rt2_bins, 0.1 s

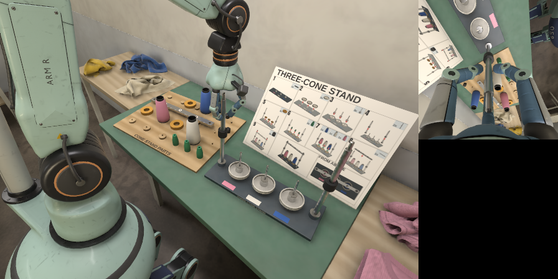R 323 -139 1013, 0 0 -100, -46 89 0, 22, tips 0 -19 146, 17 9 147, -16 10 146. Base. Camera -157 -409 1397, 62 42 -66, 55 -84 -1

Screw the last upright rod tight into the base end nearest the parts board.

0 128 128 128 128 128 127 227 128 132 128 124 125 128 132 126 128 128 128 128
